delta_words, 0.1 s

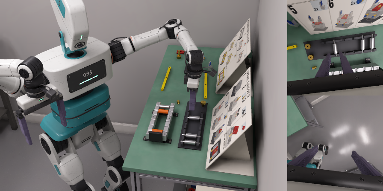R -379 811 973, 0 100 0, -74 0 -67, 128. L 186 1011 1370, -1 100 1, -22 0 -97, 32. Base. Camera 1956, -3 57 82, 100 5 0

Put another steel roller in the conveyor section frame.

R right 0 tipaway 0 L right 11 down 21 near 4 ccw 1 open 3 B500500500
